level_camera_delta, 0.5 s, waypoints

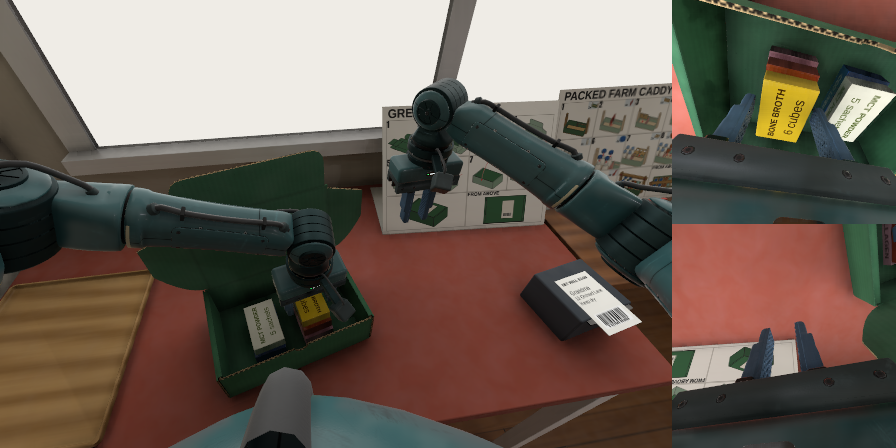R 148 400 439, 0 100 -1, -97 -1 -24, 26. L -49 507 315, -7 99 15, -92 -1 -40, 66. Base. Head -8 44. Camera 570, 0 70 72, 100 0 0

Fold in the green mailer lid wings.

R500500500501500500500 L501448501504516498500 B500500500 E499500
